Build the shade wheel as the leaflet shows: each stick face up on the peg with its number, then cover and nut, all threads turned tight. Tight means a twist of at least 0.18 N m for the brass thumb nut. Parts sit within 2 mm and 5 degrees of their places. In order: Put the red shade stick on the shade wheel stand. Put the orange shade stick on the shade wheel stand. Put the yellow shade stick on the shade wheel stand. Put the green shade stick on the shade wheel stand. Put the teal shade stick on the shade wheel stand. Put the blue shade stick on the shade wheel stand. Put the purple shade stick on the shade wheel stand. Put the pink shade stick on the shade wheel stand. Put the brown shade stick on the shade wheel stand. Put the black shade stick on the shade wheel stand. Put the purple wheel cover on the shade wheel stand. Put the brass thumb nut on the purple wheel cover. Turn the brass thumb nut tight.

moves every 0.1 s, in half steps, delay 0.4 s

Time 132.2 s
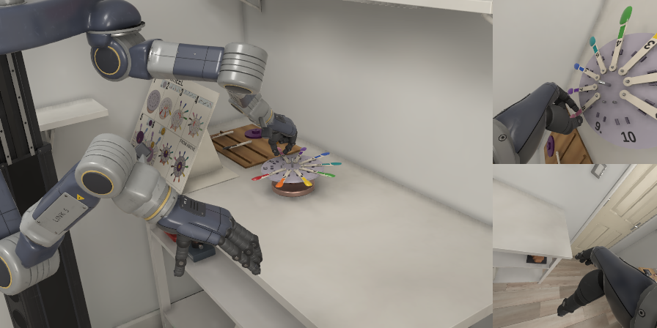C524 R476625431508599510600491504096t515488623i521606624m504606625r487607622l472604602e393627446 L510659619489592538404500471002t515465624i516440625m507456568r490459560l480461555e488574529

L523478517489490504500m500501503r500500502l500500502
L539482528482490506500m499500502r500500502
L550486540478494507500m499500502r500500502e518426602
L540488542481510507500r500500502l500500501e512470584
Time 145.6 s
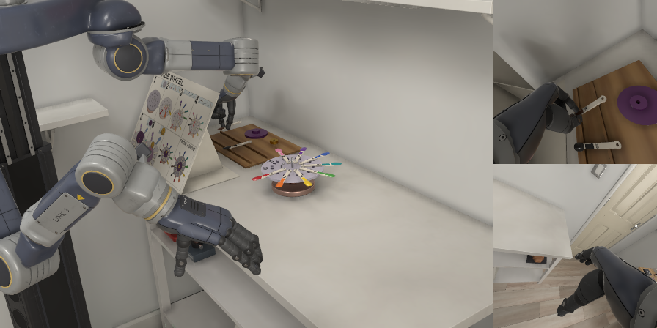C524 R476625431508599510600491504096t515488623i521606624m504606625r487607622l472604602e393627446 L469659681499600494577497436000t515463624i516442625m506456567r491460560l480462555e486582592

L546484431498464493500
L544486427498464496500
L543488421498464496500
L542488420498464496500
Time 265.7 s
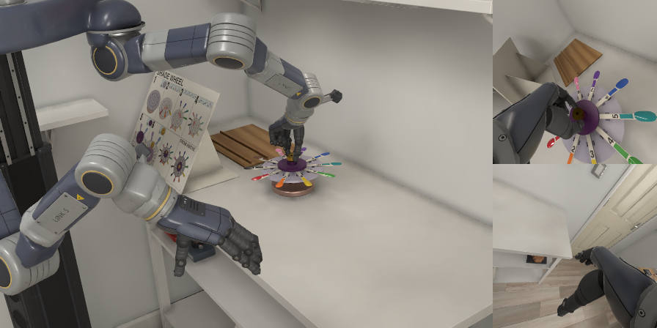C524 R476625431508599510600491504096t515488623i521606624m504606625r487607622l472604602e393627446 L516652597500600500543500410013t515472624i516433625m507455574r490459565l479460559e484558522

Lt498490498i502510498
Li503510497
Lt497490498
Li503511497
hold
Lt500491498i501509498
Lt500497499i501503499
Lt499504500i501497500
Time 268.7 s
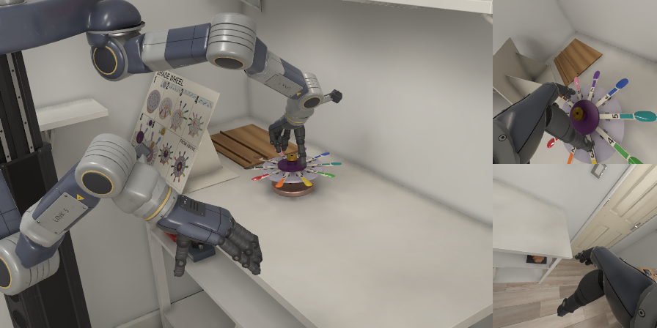C524 R476625431508599510600491504096t515488623i521606624m504606625r487607622l472604602e393627446 L516652597500600500543500410096t515512623i524394624m506394626r490460566l479461560e484558522

L497500500498470499500t500487500i500511500m500512500
L499498502498466499500t500485500i500511500m500512500
L497498503500466500500t500485500i500511500m500512500
L497500500500468500500i500511500m500512500
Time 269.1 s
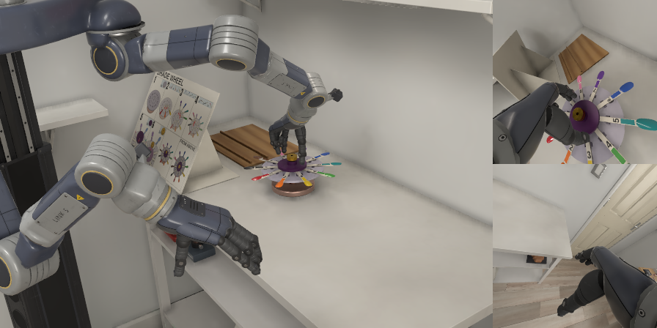C524 R476625431508599510600491504096t515488623i521606624m504606625r487607622l472604602e393627446 L516652597499600500554500416076t515497624i524406626m506405626r490460566l479461560e485560524

L497500500500472500500t500498500i500511500m500511500
L497498500500478500500t500499500i500506500m500506500
L497498500500484500500t500501500i500501500m500501500
L497498500500488500500t500494499i500502499m500502499r500500498l500499499
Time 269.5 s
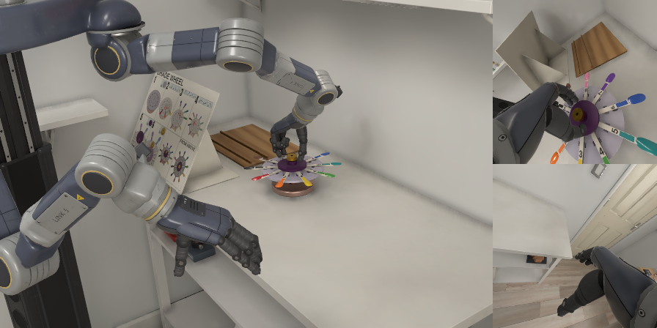C524 R476625431508599510600491504096t515488623i521606624m504606625r487607622l472604602e393627446 L516653597500600500574500432046t515481624i524420626m506419626r490460566l479461560e488562529

Lt500499500i500502500r500500499l501500500
Lt500496499i500504499m500504499r500500499l500500499
Lt500502500i500500501m500501500r500500501l500500501
Li500499500
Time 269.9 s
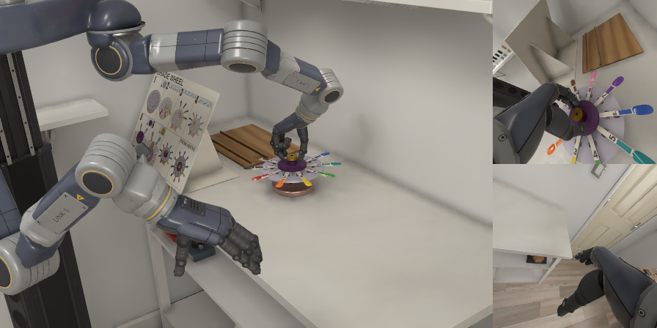C524 R476625431508599510600491504096t515488623i521606624m504606625r487607622l472604602e393627446 L516653597500600500584500445037t515479624i524427626m506427626r490460566l479461560e490564533

Lt500498501i500503501m500503501
Li500506500m500504501
Lt500496500m500505500
Lt500495500i500507500m500506500
Lt499495500i500506500m500506500
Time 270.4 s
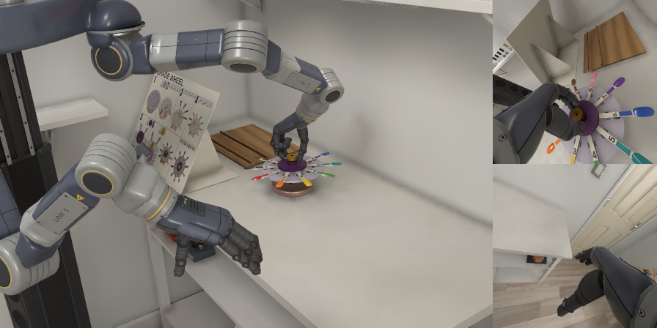C524 R476625431508599510600491504096t515488623i521606624m504606625r487607622l472604602e393627446 L516653597500600500584500446033t515477624i524429626m506429625r490460566l478461560e490564534

Lt499500500i500504500m500505500
Lt500492498i499505498m500503498r500500499l501500499
Lt502477492i498511495m500509495r500500497l501500497
L498500499t504465485i497516493m499514492
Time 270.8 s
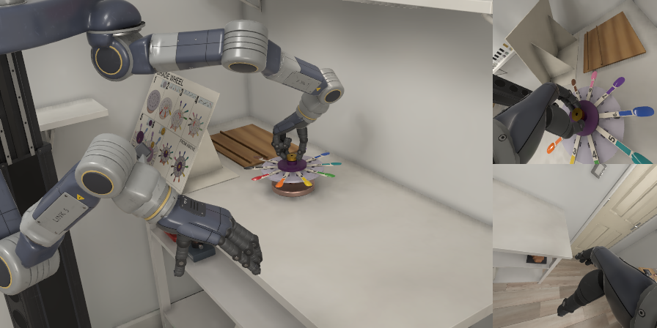C524 R476625431508599510600491504096t515488623i521606624m504606625r487607622l472604602e393627446 L516653597500600500584500446023t515474625i524436626m506435626r490460566l478461560e490564534

Lt504464484i497518493m499516492r500500497l501500497
Lt504465485i497519493r500500497l501500497
Lm500516493r500500497
Lr500500497l500500498
Lr500500497l500500498
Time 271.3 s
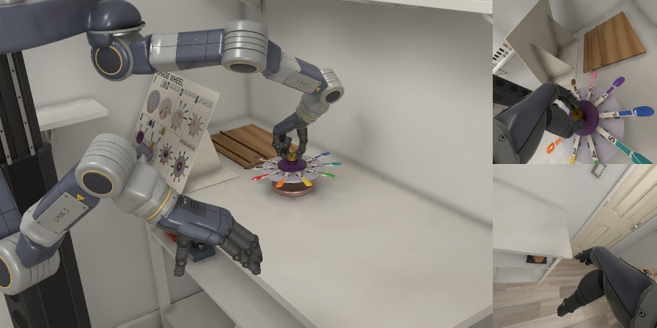C524 R476625431508599510600491504096t515488623i521606624m504606625r487607622l472604602e393627446 L516653597500600500584500446018t516471624i524437625m506437625r490460564l479461557e490564534

hold
Lr500499498l500499498
hold
hold
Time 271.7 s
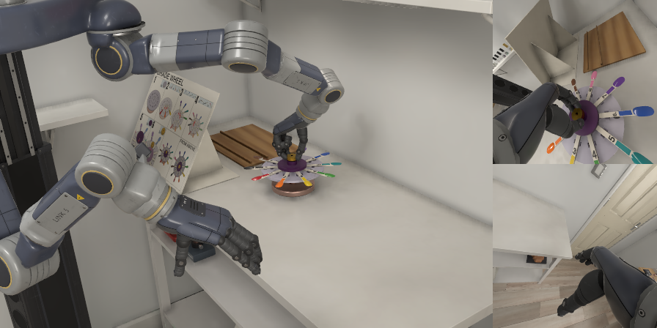C524 R476625431508599510600491504096t515488623i521606624m504606625r487607622l472604602e393627446 L516653597500600500584500446018t516471624i524438625m507437625r490460560l479461554e490564534

Lr499499499l500499499
hold
hold
Lr500499499l500499499
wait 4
L497498500498506499500
L497498500498512499500
L497498500500514500500
L497498500501514498500
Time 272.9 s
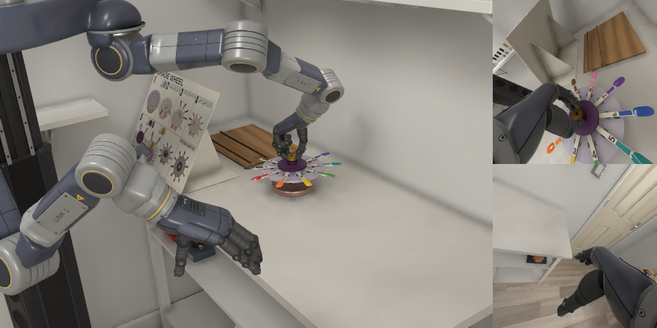C524 R476625431508599510600491504096t515488623i521606624m504606625r487607622l472604602e393627446 L516653597500600500584500446018t516471624i524438625m507437625r490458556l478458551e490564534

L497498500501514498500
L499498502500512500500
L499498502500514500500t500464484r500499499
L499498502500514500500
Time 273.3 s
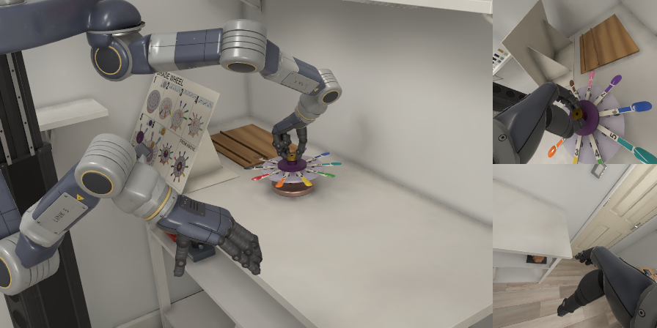C524 R476625431508599510600491504096t515488623i521606624m504606625r487607622l472604602e393627446 L516653597500600499580500440018t517471624i524438625m507438625r490458556l478458551e489563532

L499498502500514500500
L499498502500514500500
L499498502501514498500
L499498502501514498500
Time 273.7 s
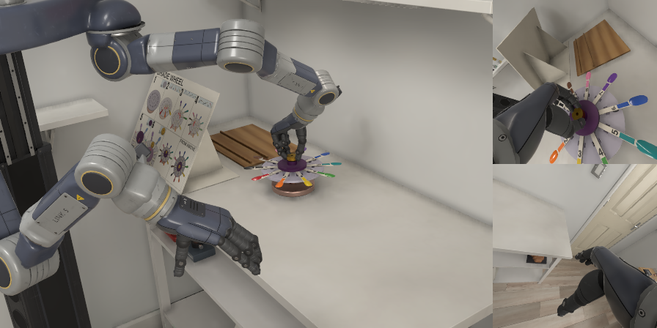C524 R476625431508599510600491504096t515488623i521606624m504606625r487607622l472604602e393627446 L516653597500600500573500432018t519471624i524437626m507438625r490458556l478458551e488562529

L499498502500514500500t498465484m499514493
L499498502500514500500
L499498502500512500500
hold
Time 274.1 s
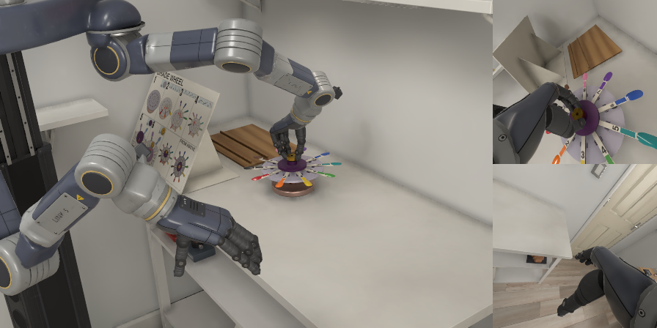C524 R476625431508599510600491504096t515488623i521606624m504606625r487607622l472604602e393627446 L516653597500600500565500424018t519471624i524437626m506439625r490457556l478458551e487562527

L499498502500506500500
L499498502500506500500
L497498500500506500500t497465484
hold
